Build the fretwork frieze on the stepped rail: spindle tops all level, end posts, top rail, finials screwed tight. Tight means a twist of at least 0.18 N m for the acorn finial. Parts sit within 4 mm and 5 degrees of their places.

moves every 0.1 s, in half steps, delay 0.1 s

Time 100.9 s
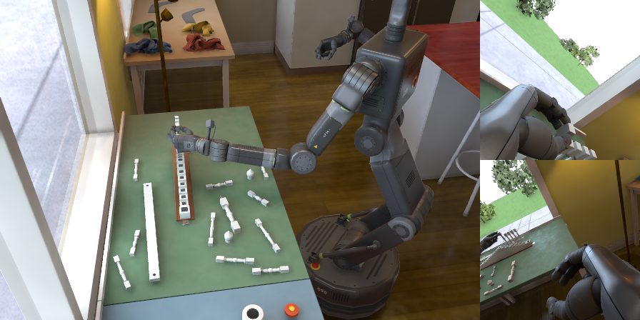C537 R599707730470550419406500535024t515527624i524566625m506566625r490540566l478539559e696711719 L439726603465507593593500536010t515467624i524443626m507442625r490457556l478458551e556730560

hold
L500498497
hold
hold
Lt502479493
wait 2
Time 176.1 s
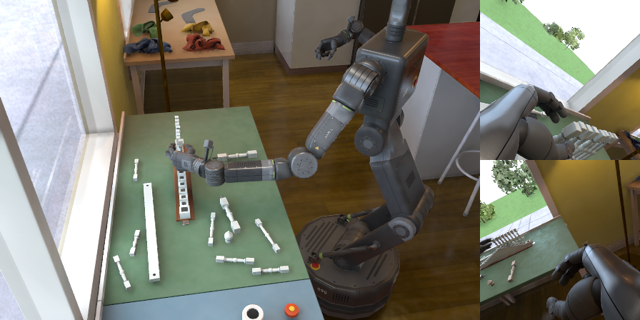C537 R599706730470550419406500535024t515527624i524566625m506566625r490540566l478539559e696711719 L443733583481515597598506518034t515478624i524428626m506428625r490460566l479461560e553724545

L504486502
L503490500497500505500
L500496500
L500498500498500501500
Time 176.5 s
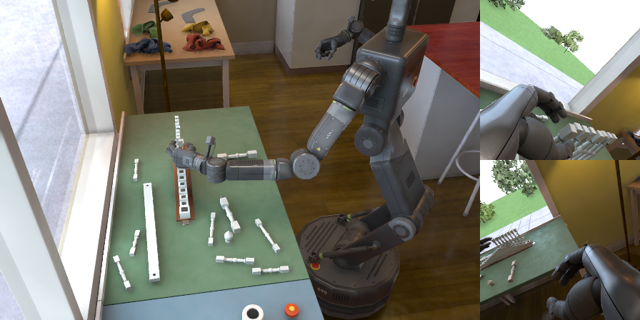C537 R599706730470550419406500535024t515527624i524566625m506566625r490540566l478539559e696711719 L444731583480518596598510518034t515478624i523429626m506428625r490460566l479461560e554725544

hold
hold
L500498506
L498500510502500499500
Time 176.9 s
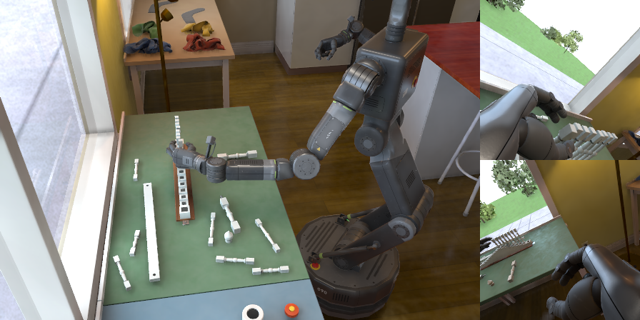C537 R599706730470550419406500535024t515527624i524566625m506566625r490540566l478539559e696711719 L444731583480519596598510518034t515478624i523429626m506428625r490460566l479461560e554725544

L496502514
L496502517502502499500t500498500i500503500m500503500
L496502517502502499500i500502500m500502500
L496502514t501490498i500505499m500505499r500500498l500500498
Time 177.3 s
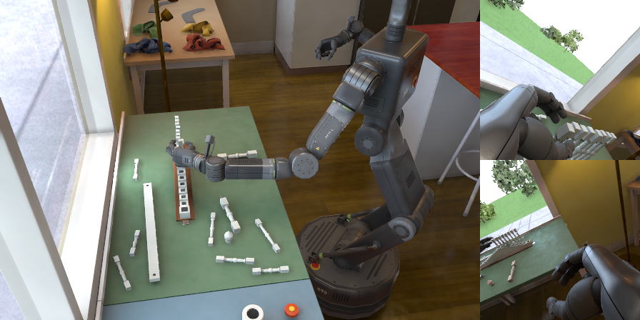C537 R599706730470550419406500535024t515527624i524566625m506566625r490540566l478539559e696711719 L443731585481518596598509518032t515477624i523430626m506430625r490460566l479461560e554725545

L498502507502500499500t500497500i500502500m500503500r499500500l501500500
Lt500494499i500504499m500504499r500500499l500500499
Lt499502501i500500501m500500501r500500501l500500501
L500498500t500498500i500504500m500504500
Lt500498501i500504500m500504500
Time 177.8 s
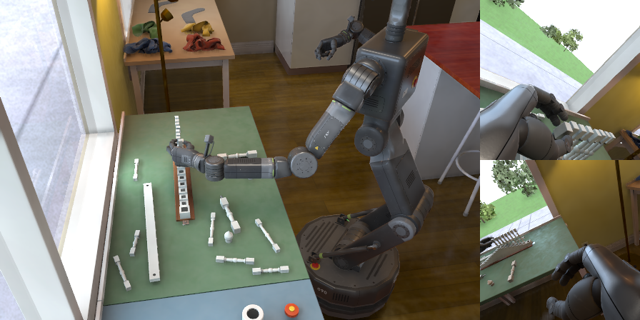C537 R599706730470550419406500535024t515527624i524566625m506566625r490540566l478539559e696711719 L443732587481517597598509518021t515470624i523434625m506434625r490460565l479461559e553725546

Li500506500m500505500
Lt500497500i500505500m500505500
Lt500495500i500505500m500505500
Li500501500m500503500
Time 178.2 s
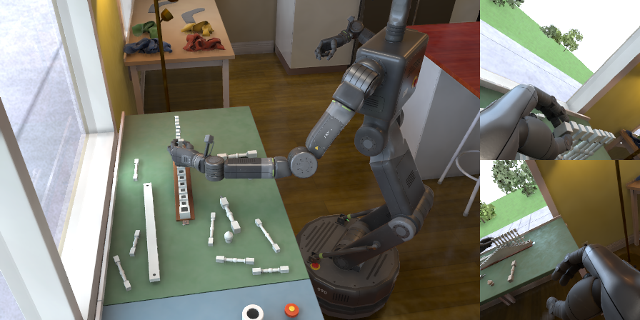C537 R599706730470550419406500535024t515527624i524566625m506566625r490540566l478539559e696711719 L443732587481517597598509518014t515469624i524439626m506439625r490460566l478461560e553725546

Lt500492497i499504498m500503498r500500499l500500499
Lt501484494i499508497m499507496r500500497l501500497
Lt502478491i498512495m499511494
Li498511496m499510495r500500497l501499497
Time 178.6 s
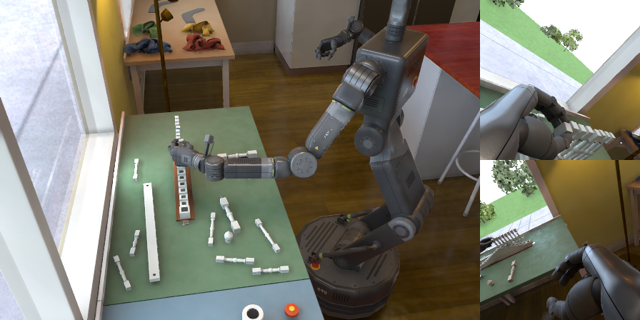C537 R599707730470550419406500535024t515527624i524566625m506566625r490540566l478539559e696711719 L443732587481517597598509518011t515466624i524441625m506441625r490460564l479461558e553725546

L500498500502500499500i498511496m500511495r500500497
L499500498503500497500l500500498
L497500497506500495500r500500497l500500498
L495500494508500494500
L495500491508500494500r500499497l500499498
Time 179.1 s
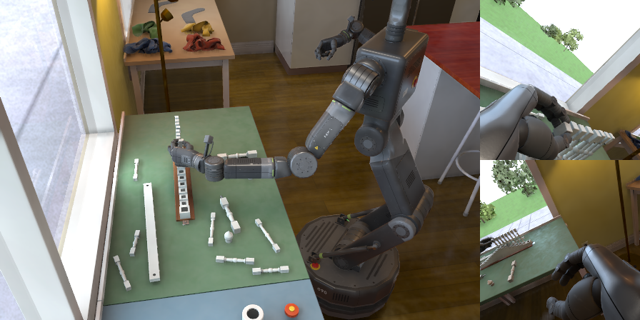C537 R599706730470550419406500535024t515527624i524566625m506566625r490540566l478539559e696711719 L443732587481516597598507518010t515466624i524441625m507441625r490460560l479460555e553724546

L495502491508500494500
L496502493508500494500
L496502495508500494500t503479492r500499498l500499498
L496502495
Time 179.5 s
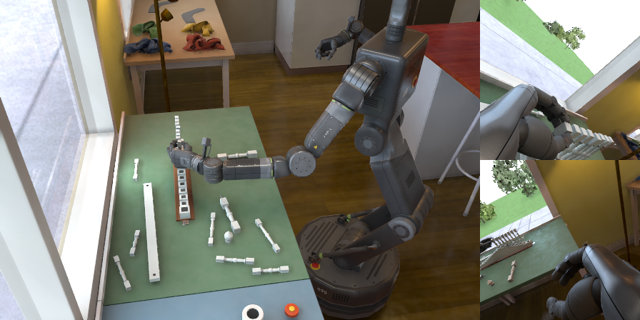C537 R599706730470550419406500535024t515527624i524566625m506566625r490540566l478539559e696711719 L442732585482511598598502518010t515466624i524441625m507441625r490459558l478459553e551724547

L497502497503500497500
Lr500498499
hold
hold
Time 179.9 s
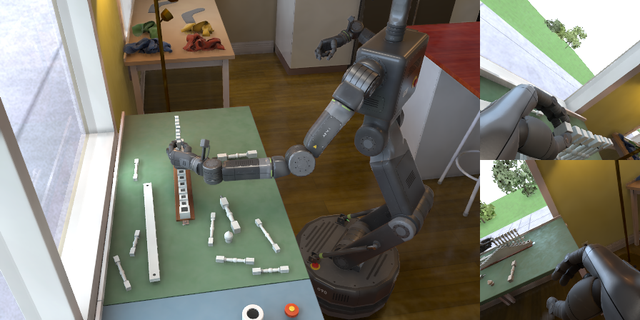C537 R599707730470550419406500535024t515527624i524566625m506566625r490540566l478539559e696711719 L441732585482509598598500518010t516466624i524441625m507441625r490457556l478458551e551723547

L500500500t501489497i499506498m499505498r499500500
L500498500t500501500i500501500m500501500r500501500
Li500499500m500499500
Lt500501500i500498500m500498500
L501490502t500501500i500498500m500498500
L501480502t500502500i500497500m500497500
L500466500t500503500i500497500m500497500
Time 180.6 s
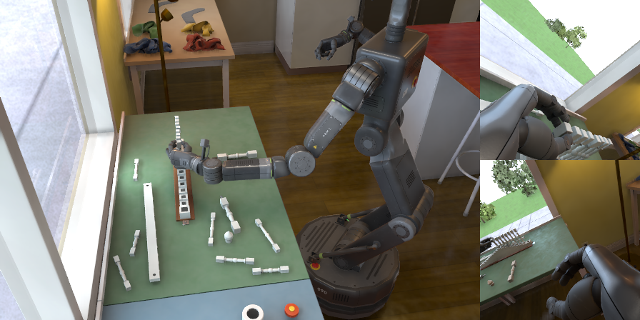C537 R599706730470550419406500535024t515527624i524566625m506566625r490540566l478539559e696711719 L441731585482509598598499518015t516469624i524439625m507438625r490458556l478458551e551723547

L500458500t499497500i499503500m499503500r500502510l501502509
L500460500t499495500i499505500m499505500
L501470502i500505500m500505500
L504480502t500495500i500505500m500505500l500500502
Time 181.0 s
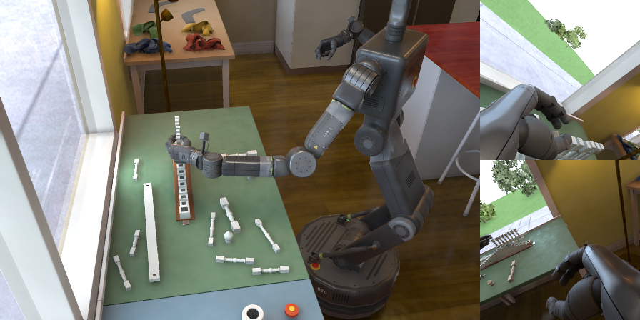C537 R599706730470550419406500535024t515527624i524566625m506566625r490540566l478539559e696711719 L441724585482509598598499518011t515467624i524441625m506440625r490460565l479461559e551722544

L508486504t500496500i500505500m500505500
L511494504t500496500i500506500m500505500
L511500504t500496500i500505500m500505500
L507506502t500496500m500504500
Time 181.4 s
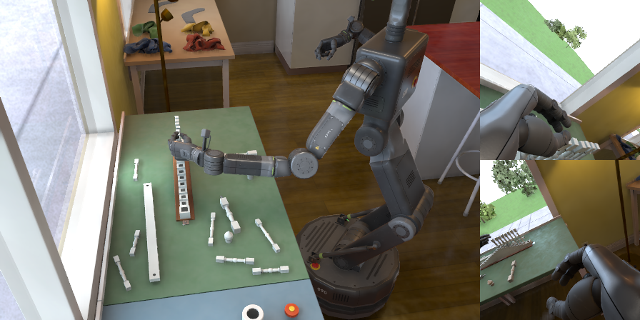C537 R599706730470550419406500535024t515527624i524566625m506566625r490540566l478539559e696711719 L443723585482509598598499518000t515462624i524447626m506446625r490460566l479461560e553723542

L503510500m500501500
L500514500t501494498i499504498m500504498l500500499
L500514500t501486495i498507497m499507496r500500497l500500497
L503516500t501485494i498507497m499508496l501500497
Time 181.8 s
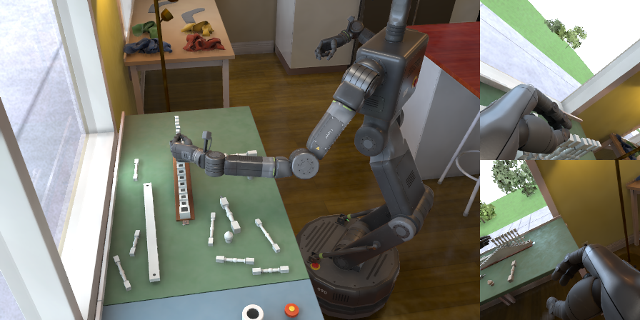C537 R599706730470550419406500535024t515527624i524566625m506566625r490540566l478539559e696711719 L443725585482509598598499518000t515458624i524450625m507449625r490460565l479461559e554724543

L504520499t501495498i499502499m500503499r500500497l501499497
L504524499t500498499m500502499r500500497l501499498
L504530499l500500498
L502534499t500497499m499502499r499499498l500500498
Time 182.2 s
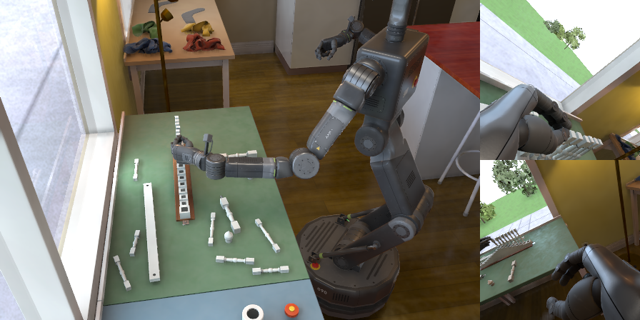C537 R600706730469550419406500535024t515527624i524566625m506566625r490540566l478539559e696711719 L444726585482508598598500518000t515458624i523450625m507450625r490460561l479460555e554724544

L500536500i500502500l500500499
L497534500497500497500
hold
Li499502499l500500501
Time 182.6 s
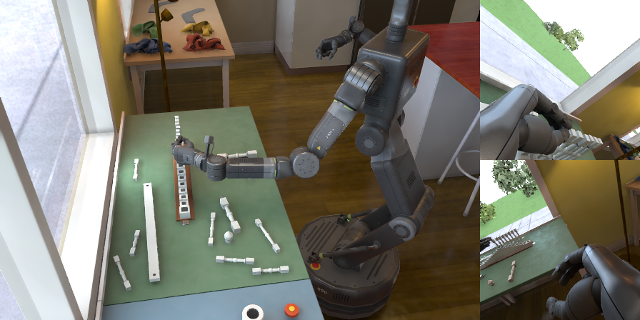C537 R600707730469550419406500535024t515527624i524566625m506566625r490540566l478539559e696711719 L444727585482507598598501518000t515459624i524450626m507449626r490459560l479460554e554725546

Lr500500501
hold
hold
L497532500
L494518500t500498500i500500499m499501499
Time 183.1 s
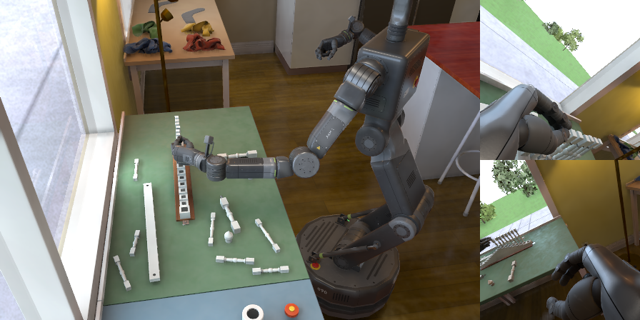C537 R600707730469550419406500535024t515527624i524566625m506566625r490540566l478539559e696711719 L444727585482507598598502518000t515459624i524450625m507449626r490459561l478460555e553725546

L496492501t500506501i501493501m500493500r500500502l500500502e505494478
L498476494t500514501i502485501m501485500r500499503e507490468
L500468484t500516500i501483500m501483500r500499503
L508462472498502501500i499488500m499488500r500500502l500500502
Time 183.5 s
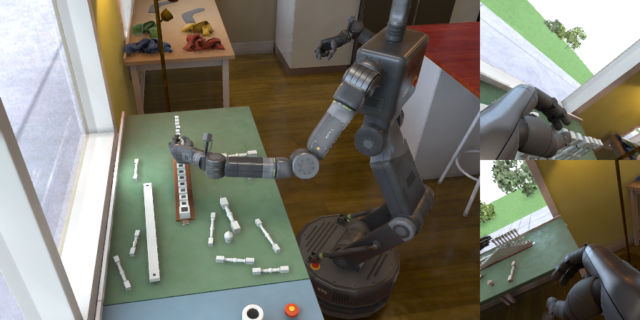C537 R599706730470550419406500535024t515527624i524566625m506566625r490540566l478539559e696711719 L444725585482509598598500518014t515467625i525439626m508438625r490459563l478460557e554724543

L519458463498504501500
L536454472494512502500i499498500m499499500r500501501
L560464497490524503500t500501500r500501501
L577474524487534506500l501501501
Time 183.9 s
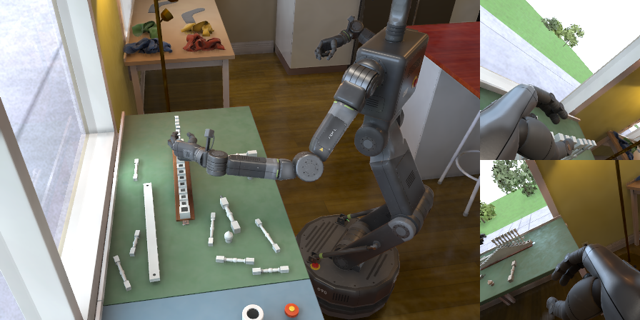C537 R599706730470550419406500535024t515527624i524566625m506566625r490540566l478539559e696711719 L448718579486511598599501514029t515475624i524431626m506430625r490459565l478460559e556722536

L585480538487538506500r500500501
L583482542485538504500
L584484544484540506500
L584484544484540506500
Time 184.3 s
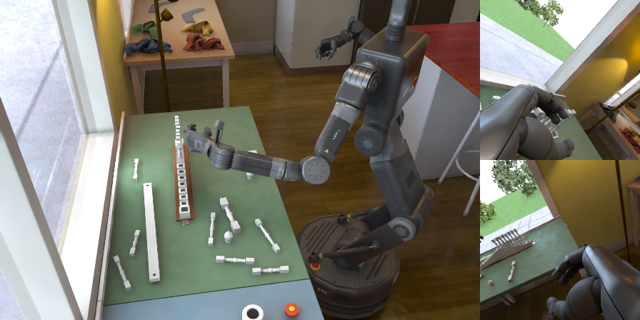C537 R599706730470550419406500535024t515527624i524566625m506566625r490540566l478539559e696711719 L464714586509520598599504490030t515475624i524431626m506431625r490460566l479461559e560720530

L584482544484540506500e506482474
L581484544485538504500e504480473
L580484542484538506500
L581484544485540507500
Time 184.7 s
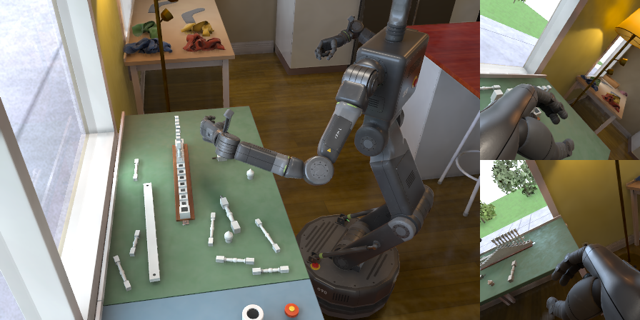C537 R599706730470550419406500535024t515527624i524566625m506566625r490540566l478539559e696711719 L481712594532531590594505465030t515475624i524431626m506431625r490460566l479461559e562717525

L581482544485540507500
L583484545485538504500
L586484546484538506500
L586484546484538506500
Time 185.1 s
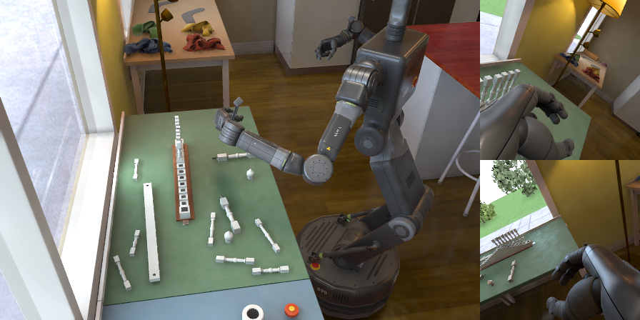C537 R599706730470550419406500535024t515527624i524566625m506566625r490540566l478539559e696711719 L497709602551541576582504443030t515475624i524431626m506431625r490460566l479461559e561714522

L583484545485538504500
L570486540488532505500
L553488529491522502500
L530492517494514502500
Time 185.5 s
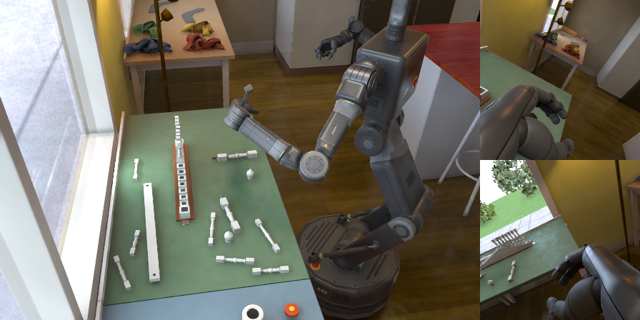C537 R599706730470550419406500535024t515527624i524566625m506566625r490540566l478539559e696711719 L513707609565549559567501426030t515475624i524431626m506431625r490460566l479461559e558711521

L514496507
hold
hold
hold
B502502500
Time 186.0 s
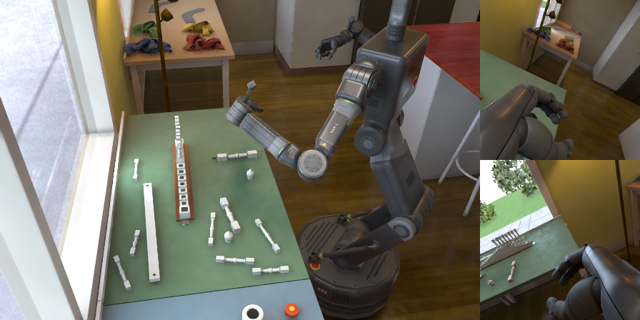C537 R599706730470550419406500535024t515527624i524566625m506566625r490540566l478539559e696711719 L516706610567550555563500423030t515475624i524431626m506431625r490460566l479461559e557710521

B509509500
B518518499
B528528498
B536536498
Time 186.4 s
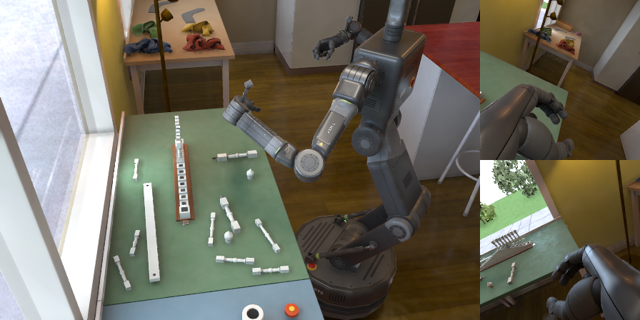C537 R595706729469550419407500536024t515527624i524566625m506566625r490540566l478539559e692711719 L511706610566551555563500423030t515475624i524431626m506431625r490460566l479461559e552710520

B543543498
B546546497
B548547497
B546546497
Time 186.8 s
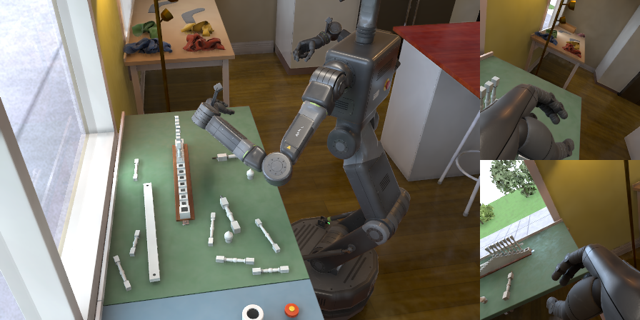C537 R569706725469550419407500536024t515527624i524566625m506566625r490540566l478539559e670711714 L484707606567550554563500422030t515475624i524431626m506431625r490460566l479461559e528710517

B542542498
B537537498
B529529499
B520520499
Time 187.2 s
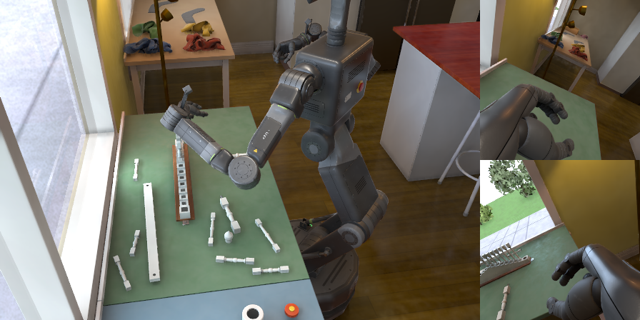C537 R546706721469550419407500537024t515527624i524566625m506566625r490540566l478539559e646711710 L460707603568550554562500422030t515475624i524431626m506431625r490460566l479461559e504710514

B510510499
hold
hold
hold
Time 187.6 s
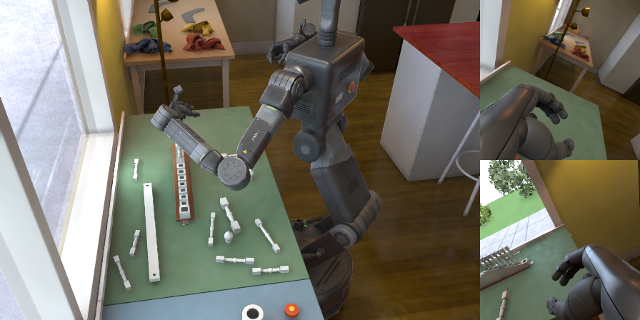C537 R542707721468550419407500537024t515527624i524566625m506566625r490540566l478539559e639711708 L456707603568550554562500422030t515475624i524431626m506431625r490460566l479461559e496710513

hold
hold
hold
hold
